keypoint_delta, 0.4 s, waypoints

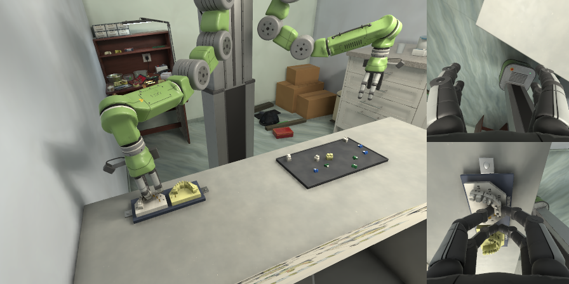R -210 459 528, 12 99 5, -36 -1 93, 10, tips 18 -13 147, 18 13 147, -18 7 144, -18 -6 144. L 661 382 1009, 0 100 0, -66 0 -75, 126, tips 18 74 147, 18 -74 147, -18 -74 147, -18 74 147. Base. Camera 504, -4 50 86, 100 7 0

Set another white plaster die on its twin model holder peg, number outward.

R500501500503500493498500507t500496500i500504500m500504500r500496500 L500500500499499499499500499 B500500500
